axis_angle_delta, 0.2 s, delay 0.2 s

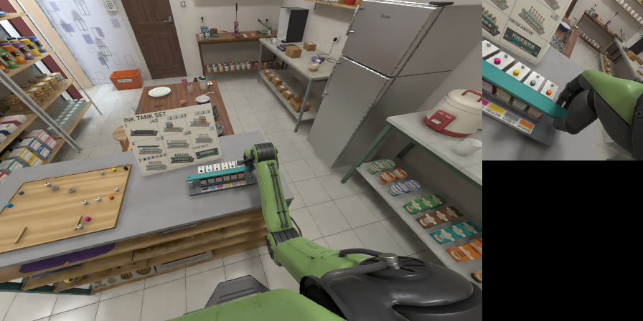R 581 -152 105, 0 2 -100, 100 -2 0, 20, tips 14 28 124, 24 63 125, 5 64 125, -10 43 56. Base. Camera 127 -17 683, 65 -14 -75, -21 -98 0

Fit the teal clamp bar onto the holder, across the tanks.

position: 0.1 0.0 -0.5; rotation: -0.68 0.62 -0.38 0.2; gripper: 0.6; thumb: 0.3 2.3 -0.8; index: -0.2 -1.0 -0.3; middle: 0.0 -1.2 -0.5; ring: 0.0 0.0 0.0
base: 0.0 0.0 0.0
